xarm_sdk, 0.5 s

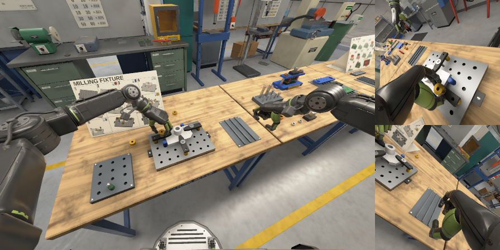R 491 -332 165, 0 0 -100, 91 42 0, 21, tips 16 21 106, 17 72 108, 6 44 74, -10 40 66, -21 39 60. L 518 119 91, 0 2 -100, 14 99 2, 32, tips 15 -23 124, 24 -70 125, 7 -71 125, -10 -43 56, -22 -42 51. Base. Head -1 46. Camera 105 -2 570, 69 -1 -72, -2 -100 0
right.set_servo_cartesian([491.2, -332.2, 165.4, 179.8, -0.1, 114.7])
right.set_gripper_position(190)
right.move_thumb(16.4, 21.5, 106.2)
right.move_index(16.9, 72.1, 107.9)
right.move_middle(6.3, 43.8, 74.0)
right.move_ring(-9.6, 40.1, 65.7)
right.move_little(-21.4, 39.1, 59.9)
left.set_servo_cartesian([518.3, 118.8, 91.1, 178.8, -0.2, 172.0])
left.set_gripper_position(283)
left.move_thumb(15.4, -23.4, 124.0)
left.move_index(24.3, -69.7, 125.1)
left.move_middle(6.9, -71.1, 125.4)
left.move_ring(-10.4, -42.7, 56.1)
left.move_little(-21.9, -41.8, 50.8)
base.move(0.0, 0.0, 0.0)
head.move(-1.0, 46.1)

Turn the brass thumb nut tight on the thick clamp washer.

right.set_servo_cartesian([491.2, -332.6, 165.3, 179.8, -0.1, 114.7])
right.set_gripper_position(188)
right.move_thumb(16.7, 21.9, 106.9)
right.move_middle(6.4, 43.8, 74.1)
right.move_little(-21.2, 39.1, 60.0)
left.set_servo_cartesian([517.7, 117.1, 91.5, 179.4, -0.1, 217.0])
left.set_gripper_position(297)
left.move_thumb(15.5, -22.2, 124.0)
left.move_index(24.3, -70.7, 125.1)
left.move_ring(-10.3, -41.7, 61.6)
left.move_little(-21.1, -39.7, 57.1)
base.move(-0.1, 0.1, 0.0)
